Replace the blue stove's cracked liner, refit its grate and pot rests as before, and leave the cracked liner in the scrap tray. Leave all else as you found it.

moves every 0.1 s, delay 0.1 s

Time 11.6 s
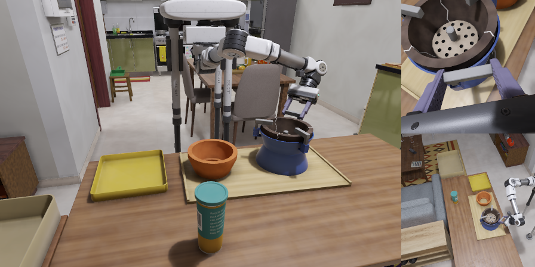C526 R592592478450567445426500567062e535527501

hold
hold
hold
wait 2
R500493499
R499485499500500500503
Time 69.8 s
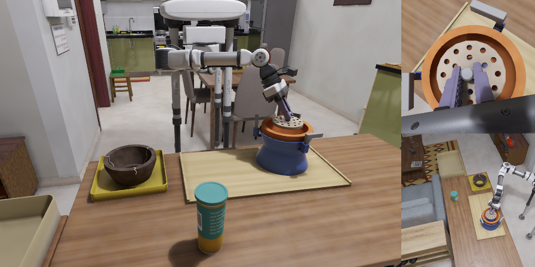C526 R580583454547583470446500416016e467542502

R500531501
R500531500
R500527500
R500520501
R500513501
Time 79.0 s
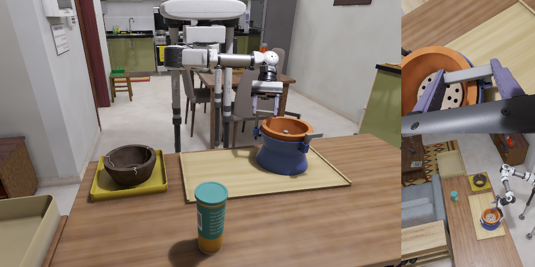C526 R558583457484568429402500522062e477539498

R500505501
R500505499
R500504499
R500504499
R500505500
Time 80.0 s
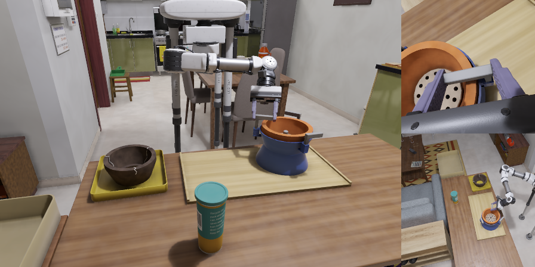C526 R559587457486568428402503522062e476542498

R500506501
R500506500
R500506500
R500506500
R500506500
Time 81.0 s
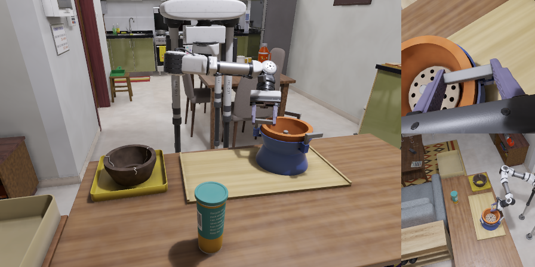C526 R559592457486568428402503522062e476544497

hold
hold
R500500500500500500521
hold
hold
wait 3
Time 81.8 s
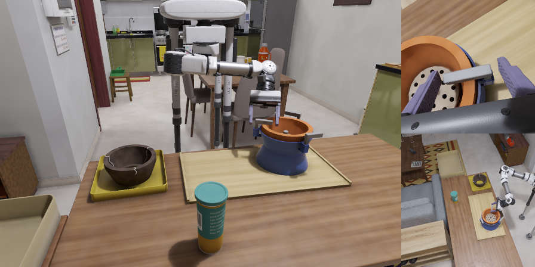C526 R559592457486568428402503522082e476544497

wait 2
R500493500
R501485501500501500503
R506476504500503500500e511474502
R514474508500506500500e524468500
R526481516500512501500e546467496
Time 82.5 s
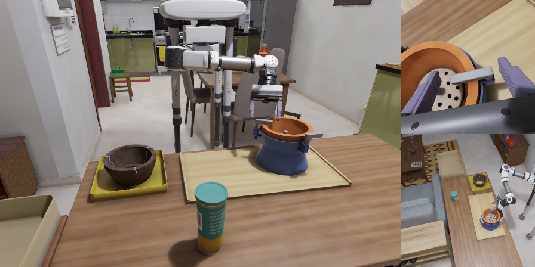C526 R559587458485568428403503523083e478540498

R536492523500517501500e565476493
R543498527500520502500e577479496
R544500528500520502500e578484502
R543499527500520502500e575483510
R541499525500519501500e567492512
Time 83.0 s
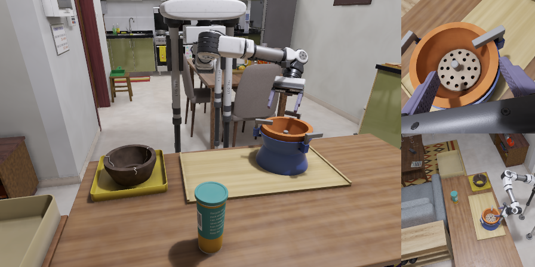C526 R579582470462568437415501553086e509527496

R532499520500515501500e550499510
R520501514500509500500e532500508
R509501506500504500500e515496506
R503500502e505499502
hold
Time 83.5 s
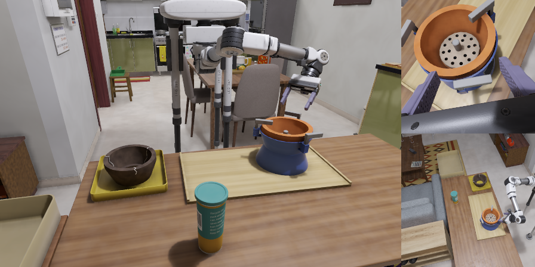C526 R591581478450567446427500568086e532525501

hold
hold
hold
R500505500
R500511501
R500519501
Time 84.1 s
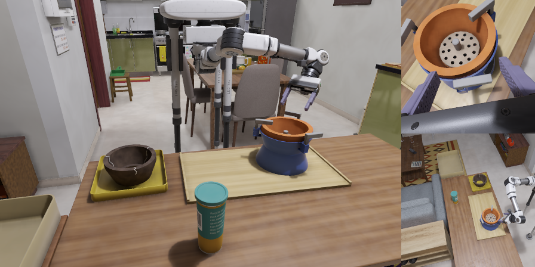C526 R591582478450567446426500568086e532525500

R500523501e505504500
R500522500e505499502
R500515500e504496503
R500507500
hold
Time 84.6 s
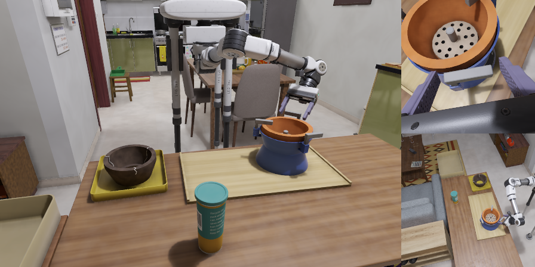C526 R591592478450567445426500568086e534527500

hold
R500500500500500500460
R500500500500500500460
R500500500500500500460
hold
R500500500500500500460
R500500500500500500460
R500500500500500500490
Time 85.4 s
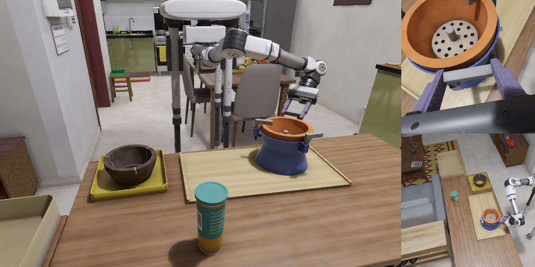C526 R591592478450567445426500568062e534527501

R500500500500500500490
R500500500500500500490
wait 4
R500496500
R500491500
R500483500
R500479499500499500500
R500482499500496500500
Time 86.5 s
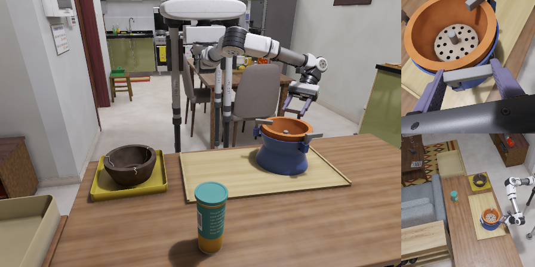C526 R591587478450567446426500568062e534525501

R499488498500492500500
R499495497500486500500
R499498496500482500500
R499500495500480500500
R499500495500480500500e474499495
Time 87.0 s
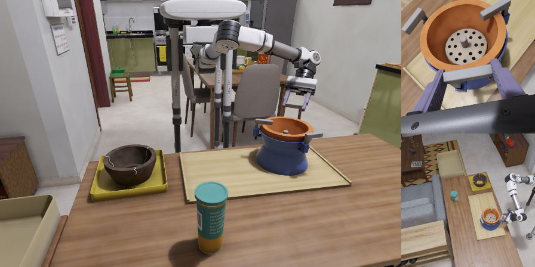C526 R591583477463567436414500550062e528519502

R500500496500479500500e471507491
R500500496501479500500e469514489
R500500495501480500500e469515490
R501500495500480500500e469511493
R502500495500480500500e468515492
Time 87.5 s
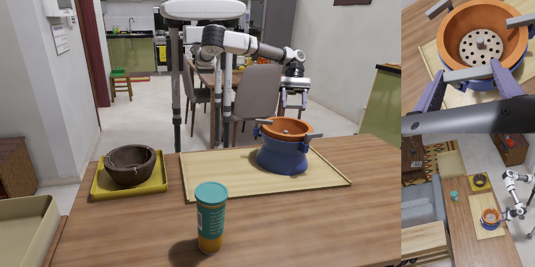C526 R591583474488568428401500516062e513523498

R502500496500479499500e467516494
R502501496500479499500e466517495
R502500496500479500500e466523495
R502500496500480500500e467521497
R502500496500480500500
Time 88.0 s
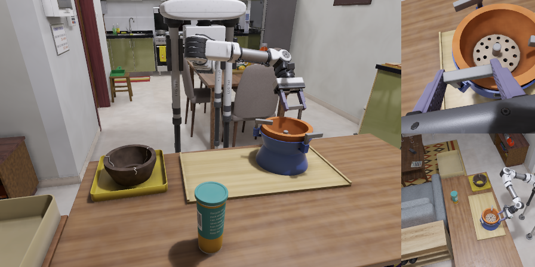C526 R592583472515568428402500480062e497531495

R503500496500480500500
R504500496500479500500
R504500496500479499500
R503500497500479499500
R503500498501480500500
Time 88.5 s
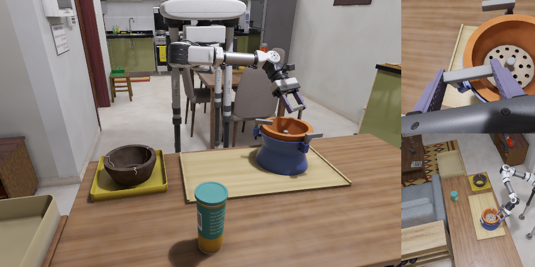C526 R594583470540567437416500446062e482537497

R504500498500482500500
R503500498500486500500
R502500499500491500500
R501500499500495500500
hold
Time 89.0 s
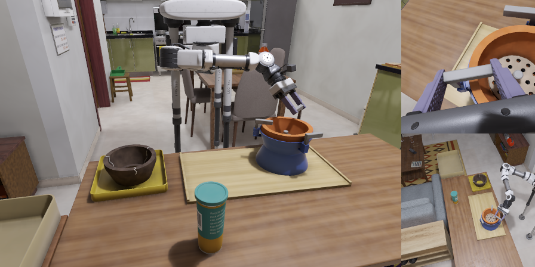C526 R595583469553567449431500428062e473540500

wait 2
R499500500
R498501500498500501500
R498502499
R499504500498500501500
R501504500
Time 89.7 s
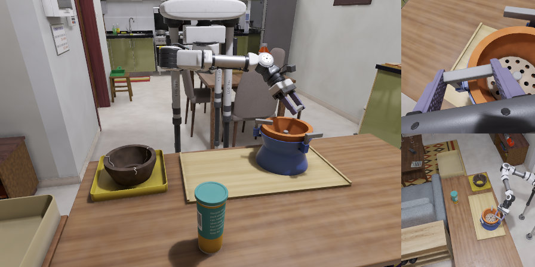C526 R594583469554567449432498426062e472540500

R501504501
R501504500
R500505500
R500506500
R500506500
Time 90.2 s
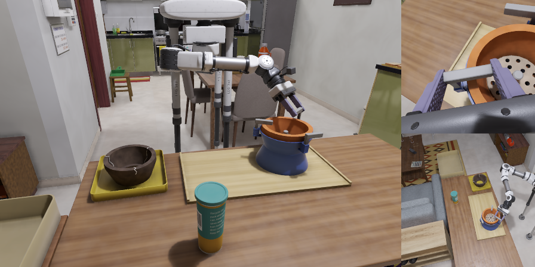C526 R595585469553567448432497427062e473541499

R500506501
R500506501
R500506500
R500506500501500500500
R500505500
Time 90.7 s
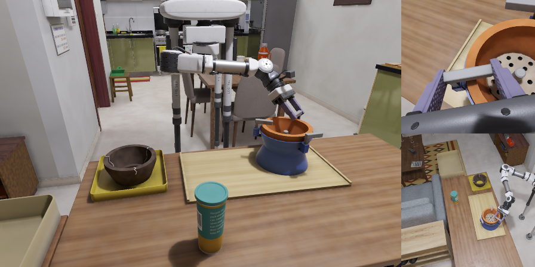C526 R595589469553566448432497427062e473544499

R500506501e501500500
R500506501
R500506501
R500504501
R500500500500500500500
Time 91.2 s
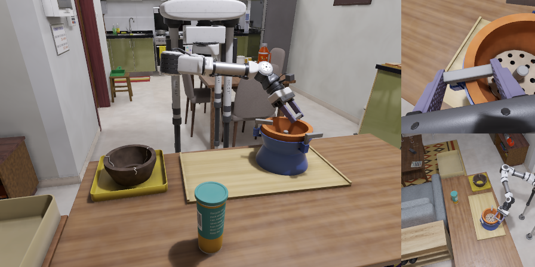C526 R595592469553566448432497427062e473545499

hold
hold
hold
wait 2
R500500500501500500521
hold
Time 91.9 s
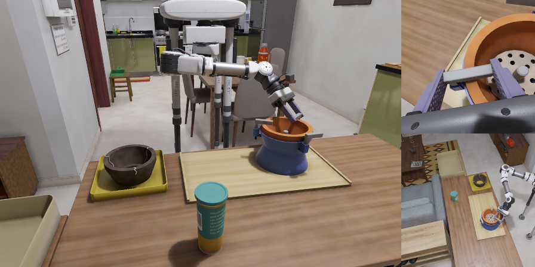C526 R595592469553566448432497427062e473545499

hold
hold
R500500500
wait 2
R500493500
R500485499500501500503
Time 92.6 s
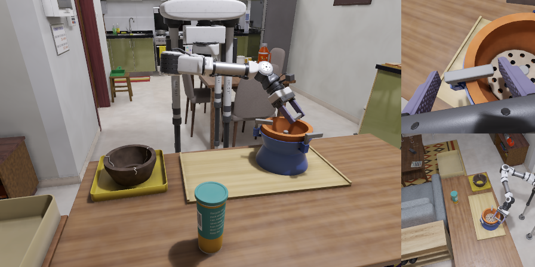C526 R595592469553567448432498427083e473545499

R500476492499503500500
R500474483499506500500
R501482468500512499500
R501491456500517499500e519495494
R501499448500520498500e524498492
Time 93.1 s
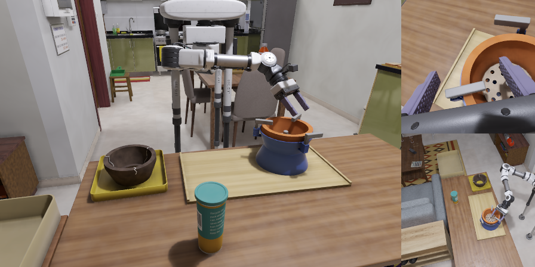C526 R595582464550566445428497431086e475540499

R500499446499520498500
R500500447499520499500
R500500451499519499500
R500501462499515499500
R499501475499510499500
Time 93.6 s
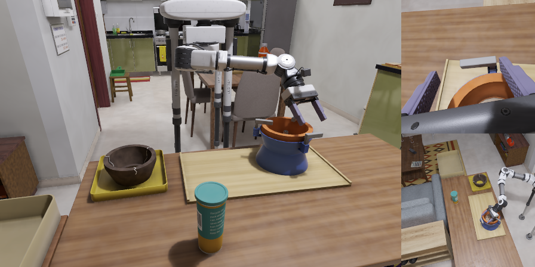C526 R595581436529565430408500462086e489540494

R499500488
hold
hold
hold
R500504500
R500510500
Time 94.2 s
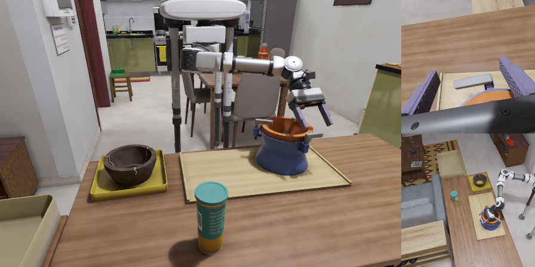C526 R594581429523564427405500470086e493541493

R501519500
R501524500
R500522500
R499515500
hold
